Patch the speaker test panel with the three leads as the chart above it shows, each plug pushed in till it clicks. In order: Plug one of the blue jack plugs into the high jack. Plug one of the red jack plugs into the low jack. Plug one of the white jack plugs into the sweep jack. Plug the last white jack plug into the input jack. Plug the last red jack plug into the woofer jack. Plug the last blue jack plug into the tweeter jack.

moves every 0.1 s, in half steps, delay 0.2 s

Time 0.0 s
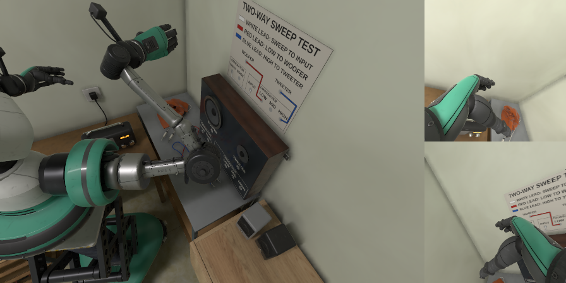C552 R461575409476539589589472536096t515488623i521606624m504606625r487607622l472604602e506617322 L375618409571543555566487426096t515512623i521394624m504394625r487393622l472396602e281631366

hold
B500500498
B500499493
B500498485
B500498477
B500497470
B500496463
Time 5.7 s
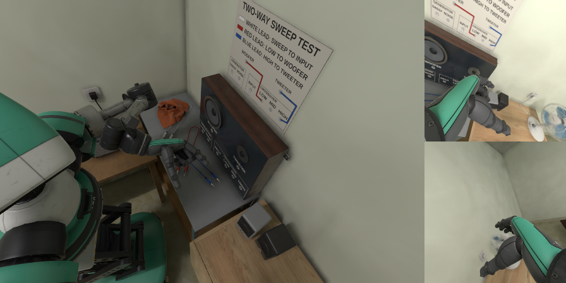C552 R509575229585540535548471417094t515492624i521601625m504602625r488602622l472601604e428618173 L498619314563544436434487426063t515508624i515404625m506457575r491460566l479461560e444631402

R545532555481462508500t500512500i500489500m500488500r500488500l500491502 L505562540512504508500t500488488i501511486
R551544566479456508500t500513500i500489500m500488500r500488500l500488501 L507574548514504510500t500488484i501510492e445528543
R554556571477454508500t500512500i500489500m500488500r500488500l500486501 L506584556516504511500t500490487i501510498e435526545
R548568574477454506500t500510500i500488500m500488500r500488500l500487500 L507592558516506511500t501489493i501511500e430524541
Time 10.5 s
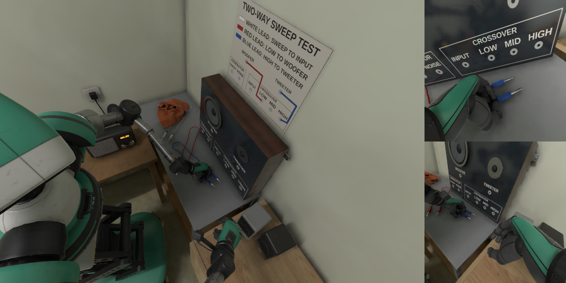C552 R525697298479592532567489574019t515530624i521564625m504564625r488565622l472567609e478599220 L513738368528594479428506431000t518464606i519445609m506457574r490460567l479461560e419664412

L498504502t500494496i502508494m500500497r500500497
L494500499500508500500t500492496i502508495m500500497r500500497l500500497
L484494493502522500500t500492497i502509496m500500497r500500497
L473490485500542500500t500494498i501506497m500500497r500500497l501499497
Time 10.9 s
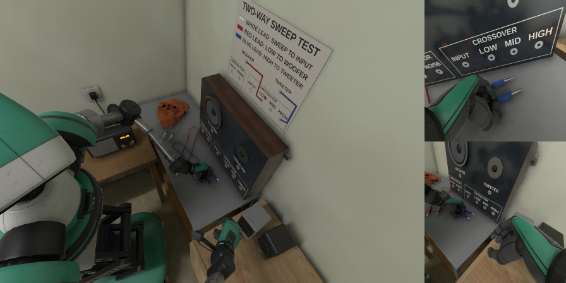C552 R525697298479592532567489574019t515530624i521564625m504564625r488565622l472567609e478599220 L513738368528594479427506432000t518464605i520447607m506457572r490460564l479461557e418664412

L461490475500562500500t500497499i499504498m500500497r500500497
L452494472500574498500t500496498i497504498m500500497r500500497l501499498
L449498469498578500500t501495498i499505498m500500497r500500497l500500498e474452525
L456500472498572500500i500505498e495452517
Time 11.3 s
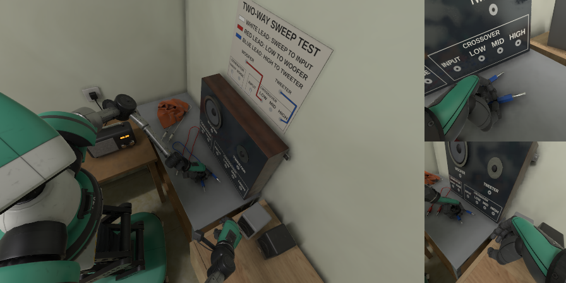C552 R525697298479592532567489574019t515530624i521564625m504564625r488565622l472567609e478599220 L506737365519594472409506459000t517464606i520447607m506457569r490460561l479460555e414660416

L470500479498554498500t501498499i500499499m500500502r500500501l500501501e506460511
L479502488498534498500t500503500i499492500m500499504r500500504l500500503
L491498494t500506502i499489500m500500504l500501503
Lt500507502i499490500
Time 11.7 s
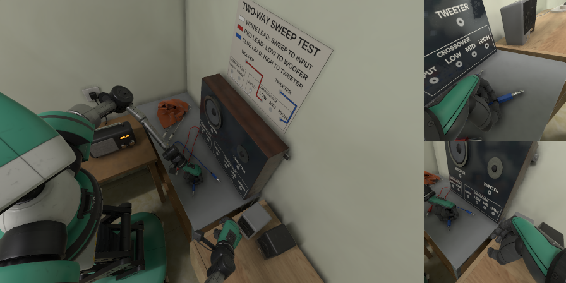C552 R525697298479592532567489574019t515530624i521564625m504564625r488565622l472567609e478599220 L498738359506594466400507501000t517464606i519446608m506457568r491460560l479460554e411652419

L498494498t500504500i499495500m500500502r500500502l500500502
L500490500t500501499m500500504r500500502l500500502
L503478504500496502500
L510470512499486504500r500500502l500500502
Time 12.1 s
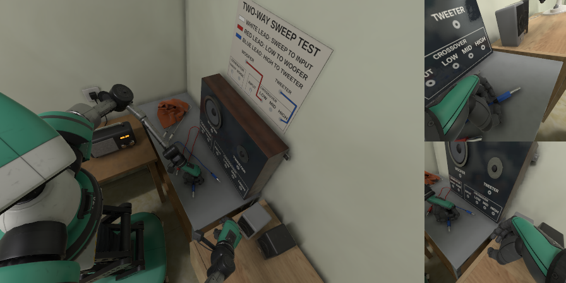C552 R525697298479592532567489574019t515530624i521564625m504564625r488565622l472567609e478599220 L497737359505594465400507505010t517471607i518435608m506456571r491460563l478461557e411650420

L523464526497470507500
L538464542496452511500
L551464554494436513500
L556468561493428516500
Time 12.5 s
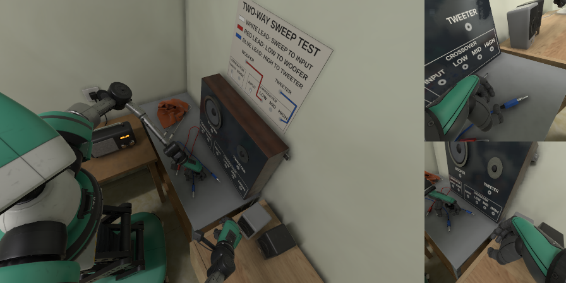C552 R525697298479592532567489574019t515530624i521564625m504564625r488565622l472567609e478599220 L500731363507593465401503490009t517470606i518435608m506457574r491460565l478461559e410648421

L556472561493428516500e537496489
L551474554495436515500e542496486
L540480539498452511500
L523488524499468506500
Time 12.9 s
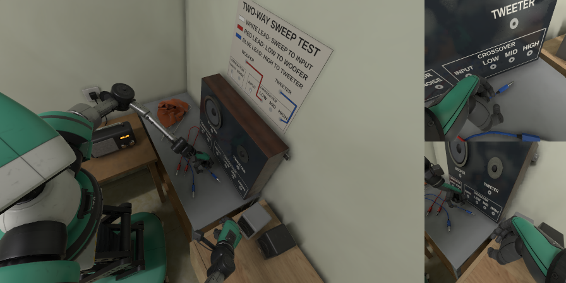C552 R525697298479592532567490574019t515530624i521564625m504564625r488565622l472567609e478599220 L512725375514593465417491445009t517470606i518435608m506457574r491460566l478461559e414648419

L510494510
hold
L500500500500500500500
hold
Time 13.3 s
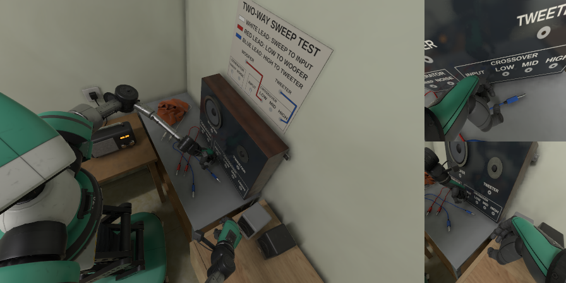C552 R525697298479592532567489574019t515530624i521564625m504564625r488565622l472567609e478599220 L516722379517593467430488430009t517470606i518435608m506457574r491460566l478461559e419648418

hold
L503512495504502497500
L509526492507502495500
L514546487510502490500
L517558485512504488500
L514560485508504490500
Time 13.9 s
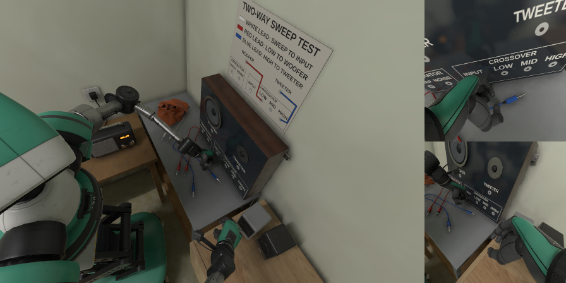C552 R525697298479592532567489574019t515530624i521564625m504564625r488565622l472567609e478599220 L518726378519593470429492430009t517470606i518435608m506457574r491460566l478461559e421651416

L509548492505502495500t500497500i500503500
L504532497t500495500i501505500e510512490
L500518500502500498500e505504495
Li501505500
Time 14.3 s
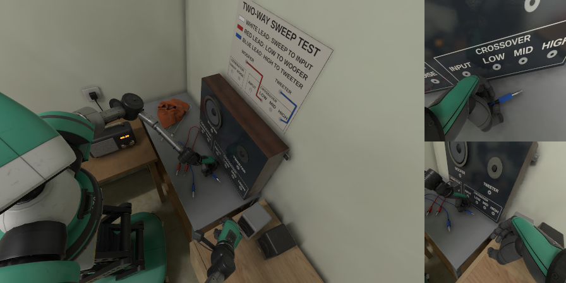C552 R525697298479592532567490574019t515530624i521564625m504564625r488565622l472567609e478599220 L520736376523594474427499432009t517470606i518436608m506457574r491460566l478461559e424656413

Li500505500
Lt500499500i500505500
Lt500498500i501505500
Lt500497500i501505500
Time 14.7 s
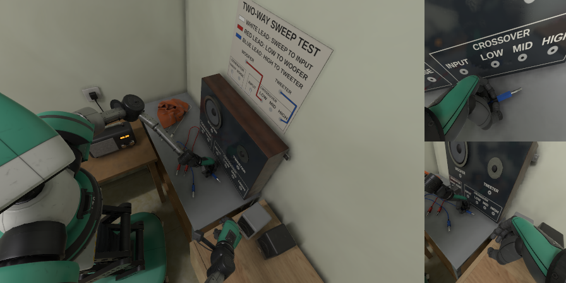C552 R525697298479592532567489574019t515530624i521564625m504564625r488565622l472567609e478599220 L520738376524594474427500432001t518465606i519442608m506457574r491460566l478461559e424657412

Lt500501500i500501500
Lt500497498i500504498m500500499
L498500498t500493496i501507495m500500497r500500497l501500497
L496494499498496500500t501490495i502509494
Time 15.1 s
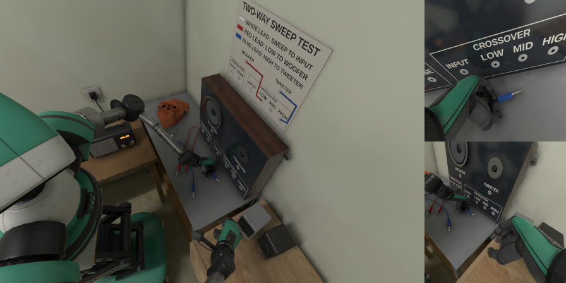C552 R525697298479592532567489574019t515530624i521564625m504564625r488565622l472567609e478599220 L520738376524594474427500432000t518465606i519446608m506457574r491460566l478461559e424657412

L493482495498492500500t501492497i502507496m500500497
L492472487496484501500t500496498i500504498m500500497r500500497l501500498
L493466471493472503500t500497499m500500497l500500498
L496466456489458504500i499504498m500500497r500500497l500500498
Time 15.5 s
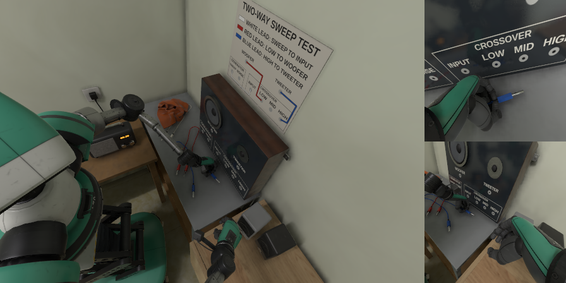C552 R525697298479592532567490574019t515530624i521564625m504564625r488565622l472567609e478599220 L520737376524594474429499430000t518464606i521447607m506456571r491460563l479461557e424657413

L507472438485444505500t501495498i501505498m500500497r499500497l500500498e552516462
L517480426483434505500t501494497i501506497m500500497l500499498e571524442
L523484416481428506500t501493497m500500497r500499498l500499498e579530422
L524488412481426508500t501491496i501508496m500500497l500499498e578534406
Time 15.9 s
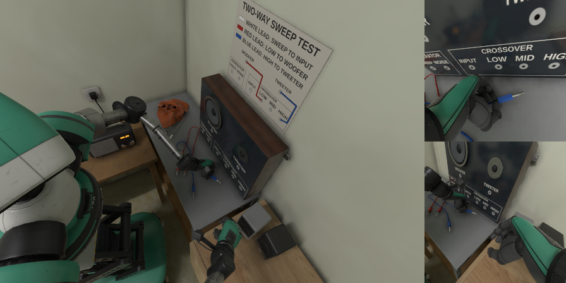C552 R525697298479592532567489574019t515530624i521564625m504564625r488565622l472567609e478599220 L519730368529592475451492413000t517464606i519447608m507456567r491461560l479461554e429658409

L526488410481424508500i502508495m500499498r500499499e574530395
L526490412481424506500t502490495i502509495m500499498r499499499l500499499e567524390
L529492425481430506500m500499499l500499499
L532496445483438505500t502490495r500499499
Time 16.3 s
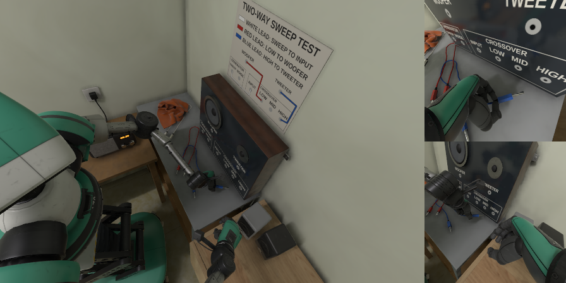C552 R525697298479592532567489574019t515530624i521564625m504564625r488565622l472567609e478599220 L524728351538590480500478402000t517464606i519447608m507456564r491460558l478459552e444664391

L535500469487448505500
L532504488491460504500
L525504501494476501500i500509495r500498499
L515504505496488501500
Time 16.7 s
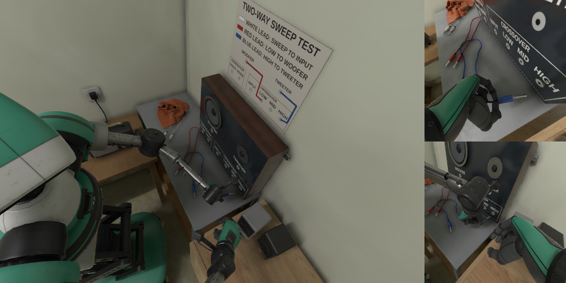C552 R525697298479592532567489574019t515530624i521564625m504564625r488565622l472567609e478599220 L531727339542590487543468415000t517463606i521448608m507455563r490459556l478458551e453666371

L509502504498494500500t502491496i500508496
L505500503t501494497i500505497
L502498502500500498500t501495498i500505498
hold
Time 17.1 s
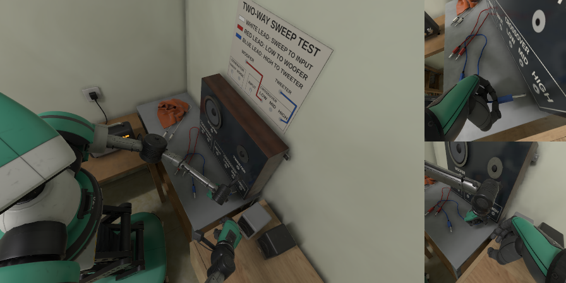C552 R525697298479592532567489574019t515530624i521564625m504564625r488565622l472567609e478599220 L535728340542590490554466423000t517463606i520448608m507455563r490457556l478458551e456665365

Lr499500501
Lt502494497i501505497m500500501
hold
hold
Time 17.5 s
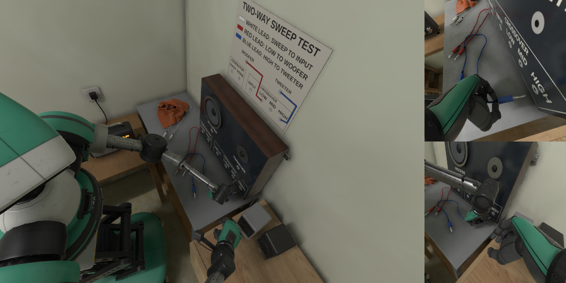C552 R525697298479592532567489574019t515530624i521564625m504564625r488565622l472567609e478599220 L535727340543590489553466423000t516464607i519447609m507455563r490457556l478458551e456665365

L502496502502494500500
L507494503504490497500
L513492506504490497500
L516492507502490498500
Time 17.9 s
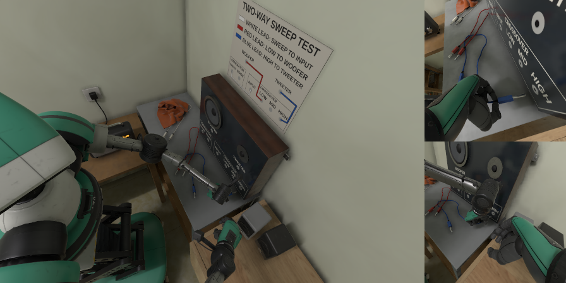C552 R525697298479592532567489574019t515530624i521564625m504564625r488565622l472567609e478599220 L535727340543590490554466423000t516464607i519447608m507455564r489457557l478458551e456665365

L516494507
L516498507
L514498508502500498500
L514498508504502497500
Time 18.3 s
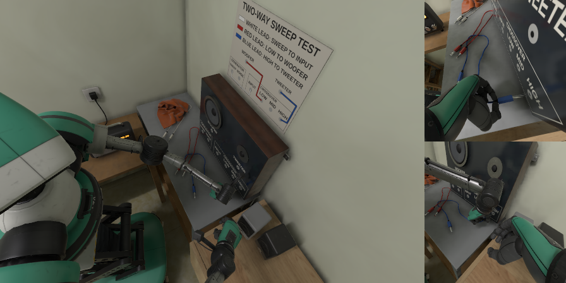C552 R525697298479592532567489574019t515530624i521564625m504564625r488565622l472567609e478599220 L538726341545589494559466426000t516464607i519447608m507455564r489457557l478458551e457663361

L513498506507508493500
L515496505508512486500
L513496506509514484500
L515496505510514486500
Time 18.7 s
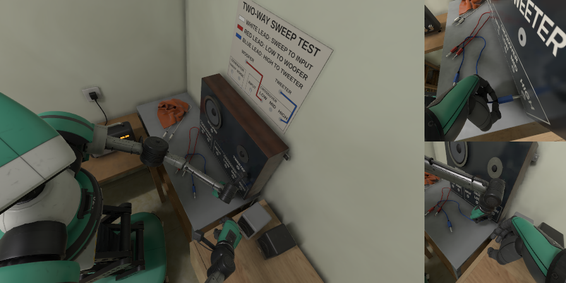C552 R525697298479592532567489574019t515530624i521564625m504564625r488565622l472567609e478599220 L542726343547588495556466424000t516464607i519447608m507455564r489457557l478458551e458662359

L518496509506510491500t501493497i501506497
L521496512t502492497i502507496m500500499
L521498512t502491496i502508495r500500499
L525498514t502491495i502510494
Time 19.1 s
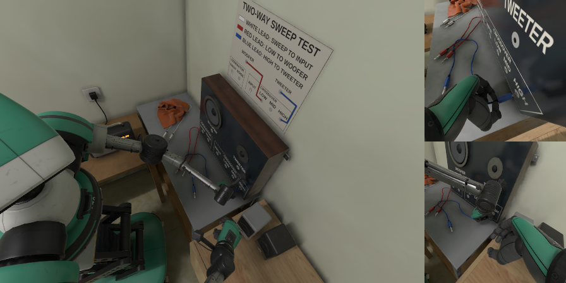C552 R525697298479592532567489574019t515530624i521564625m504564625r488565622l472567609e478599220 L545725344554584496546466418000t517464607i519447609m507455564r489457557l478458551e457663363

L525498514t501490495
L518498511i501511493
L512498508t502490495
hold
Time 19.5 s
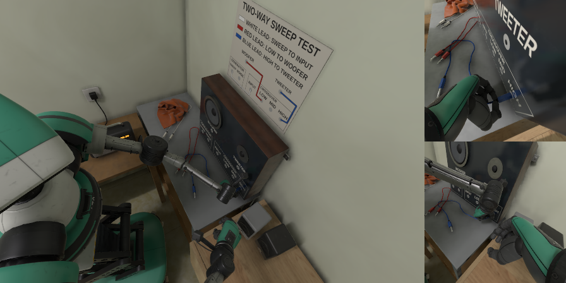C552 R524697298479592532567489574019t515530624i521564625m504564625r488565622l472567609e478599220 L548725345554584496546466418000t517463606i519446609m507455563r490457556l478458551e458662360

hold
hold
L505498505t502492496i502509495m500500501r500500501l500500501
L500498500t501498498i500502497m500502503r500502503l500500503
L498498498t501505500i499493499m500500507r500501505l501502506
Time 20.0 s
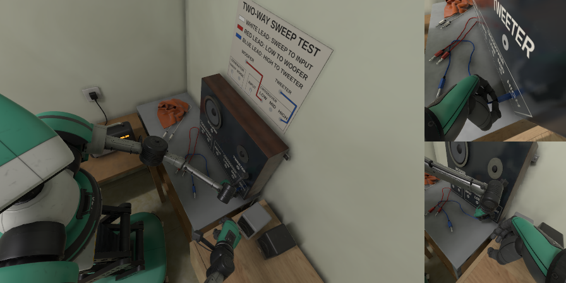C552 R524697298479592533567489574019t515530624i521564625m504564625r488565622l472567609e478599220 L548725345554584495546466418000t517463606i519446608m507455563r490457556l478458551e458662360

L496498499t500508502i498490499m499501510r500501505l501502507e501494506
L494494499t500509502i499490500r500501504e502494510
L492486500500502500500t500504500i499495500r500500502l501501503
L484476499500508502500i500499500m500500502r500500502l500500501
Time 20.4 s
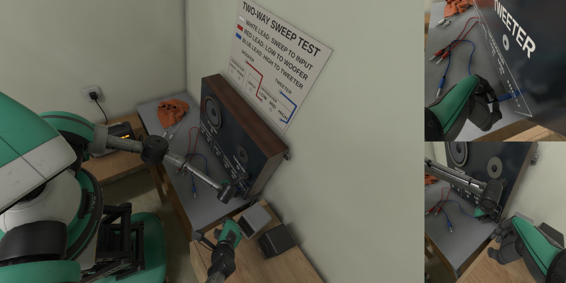C552 R525697298478592532567490574019t515530624i521564625m504564625r488565622l472567609e478599220 L547725345555584496546466418003t518466606i518440607m507456569r490459561l478460556e458662361

L475466499500516502500r500500502l500500501
L464464503503532504500r500500502
L456468506503546504500
L454478517505560503500r500501501e460494599
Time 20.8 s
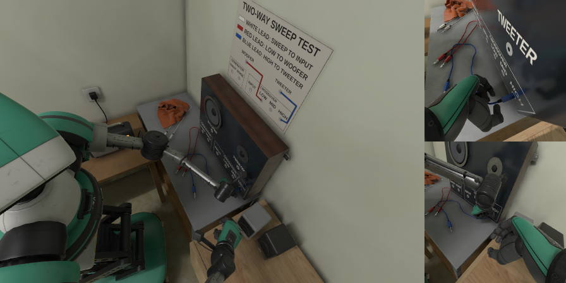C552 R525697298479592533567489574019t515530624i521564625m504564625r488565622l472567609e478599220 L544720345554584493541467415009t518471607i518435608m506457574r490459564l478461559e457662368

L454490527505570505500r500501501e450486603
L456498539507576505500
L456502547507578505500
L448506559509578502500
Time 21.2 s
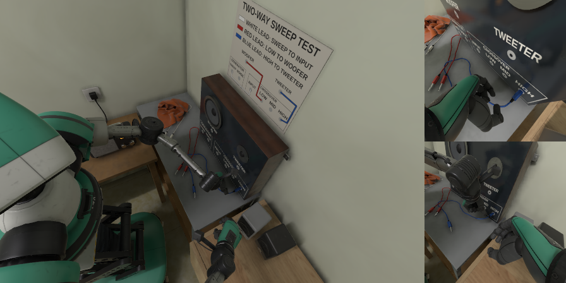C552 R525697298479592533567489574019t515530624i521564625m504564625r488565622l472567609e478599220 L535716347545586476506470405009t518470606i518436608m506457574r490460565l478461560e449661387

L439508566508578500500e406470595
L429510576508578499500e395462589
L422510582508578499500
L418510586508578499500
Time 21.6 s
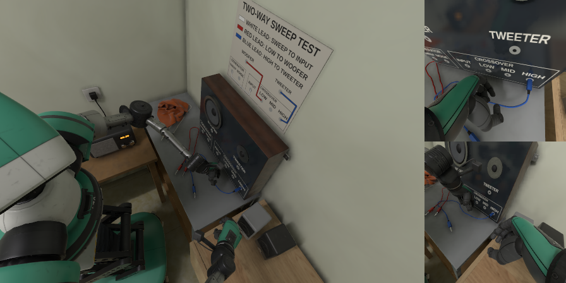C552 R525697298479592533567489574019t515530624i521564625m504564625r488565622l472567609e478599220 L524718358526589462455476414009t518470606i518436608m506457574r490460566l478461560e433657407

L418512583508578499500
L428510574507576497500
L437508567506574497500
L451506556505572495500
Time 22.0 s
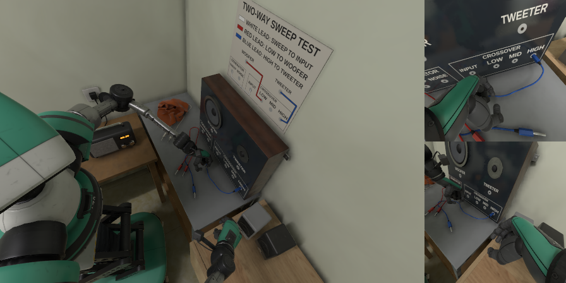C552 R525697298479592532567489574019t515530624i521564625m504564625r488565622l472567609e478599220 L507720374504591459416480449009t518470606i518436608m506457574r490460566l478461560e410648420

L460506546505572495500
L466506537503568495500
L471504532503562493500
L478502522501550494500
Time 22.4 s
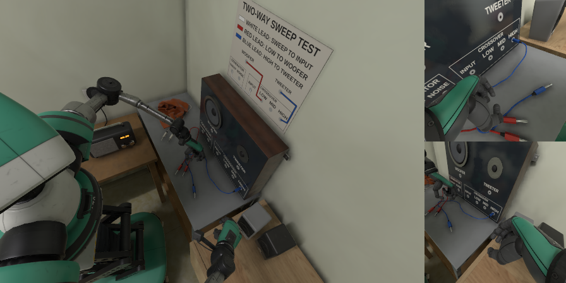C552 R525697298479592532567489574019t515530624i521564625m504564625r488565622l472567609e478599220 L495722386487593465401484496009t518470606i518436608m506457574r490460566l478461560e400644423

L484500513501536496500
L491500506502520498500
hold
hold
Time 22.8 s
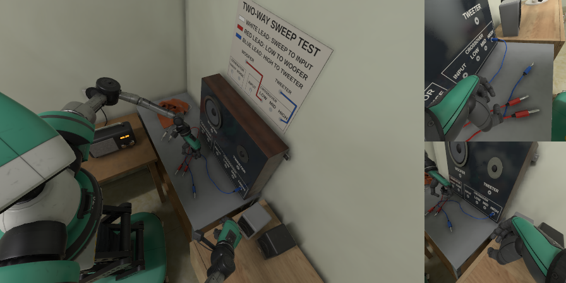C552 R525697298479592532567489574019t515530624i521564625m504564625r488565622l472567609e478599220 L490722392479594472406488530009t518470606i518436608m506457574r490460566l478461560e399645423

L497512494500498502500
L493526487
L490546479498496502500
L488556478e507512497
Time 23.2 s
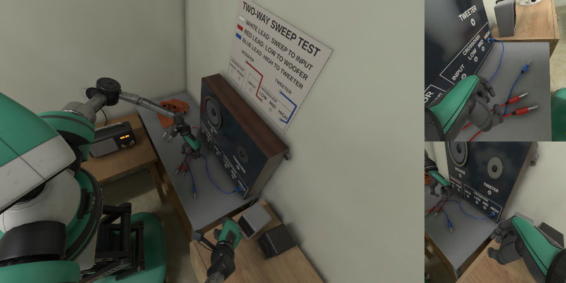C552 R525697298479592532567489574019t515530624i521564625m504564625r488565622l472567609e478599220 L489723392478594473406488533009t518470606i518436608m506457574r490460566l478461560e400645423

L488556482500496500500e511512496
L494546489t500497500i500503500e511512496
L497532494t500495500i500505500
L500520498
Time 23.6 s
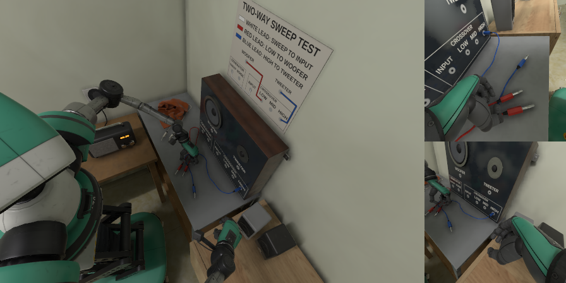C552 R525697298479592532567490574019t515530624i521564625m504564625r488565622l472567609e478599220 L487733388478593472406487531009t518470606i518436608m506457574r490460566l478461560e401648422

Li501505500
L498504500i501505500
Lt500498500
Lt500498500i500504501
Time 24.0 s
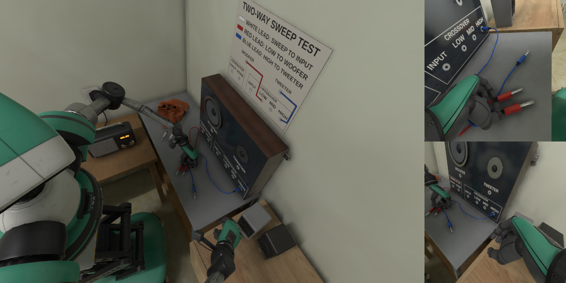C552 R525697298479592532567489574019t515530624i521564625m504564625r488565622l472567609e478599220 L487738387479594472406488531002t518466606i518441607m506457574r490460566l478461560e403649422

Lt500497500i500504501
Lt500496500i500504501
Lt500499499i500502499
L496502501t501494496i501506496m500500498r500499498l501500498
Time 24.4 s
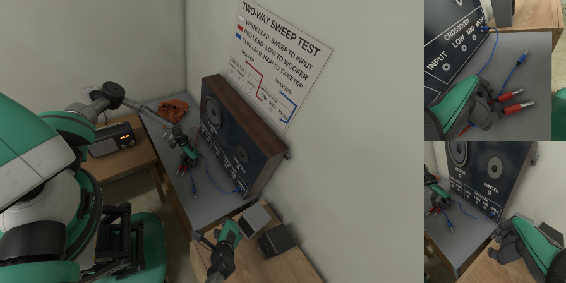C552 R525697298479592532567489574019t515530624i521564625m504564625r488565622l472567609e478599220 L487738387479594472406488531000t518465607i519445608m506457574r490460566l478461560e403649422

L496500501500498502500t501490494i502509494m500500497r500500497
L498492500500494502500t501489495i502510495m500500497l501500497
L498476500500486500500t501493497i501506497m500500497r500500497
L500464500500478500500t501496498i500504498m500500497r500500497l501500498
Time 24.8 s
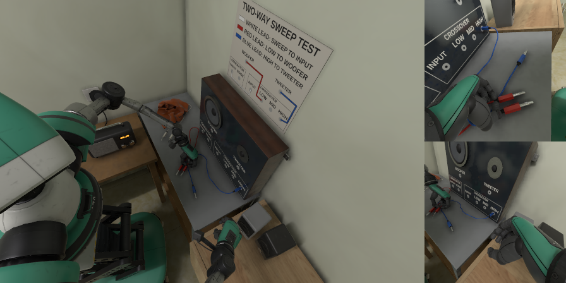C552 R525697298479592532567489574019t515530624i521564625m504564625r488565622l472567609e478599220 L487738387478594472406487530000t518464606i519447607m506457573r490460564l479461558e402649422

L500464502500474502500m500500497l501500498
L500472500501478504500t501495497i501505497m500500497r500500497l500500498
L500484500500488502500t500495498i500505498m500500497l500500498
Li500504498m500500497r500499497l500500498
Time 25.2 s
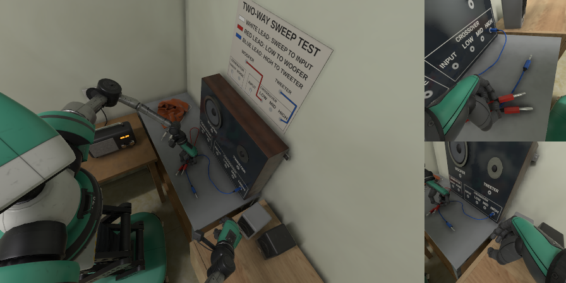C552 R525697298479592532567489574019t515530624i521564625m504564625r488565622l472567609e478599220 L487732387481594470402486517000t518464606i519447608m506457569r490460561l479461555e399646423

Lm500500497l500499498
Lt501495498m500499498
L500498500500498500500
L502498498500490500500m500499499r500498499l500499499
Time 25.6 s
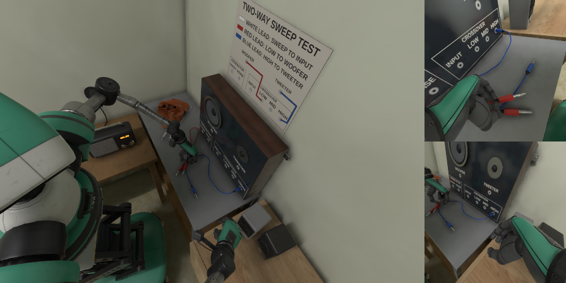C552 R525697298479592532567489574019t515530624i521564625m504564625r488565622l472567609e478599220 L487730387482593469402485512000t517464606i519447608m506457565r490459558l479460553e398645423

L507498495498480502500
L514496489496464503500
L521494482497448505500
L525494479495436505500i501505497
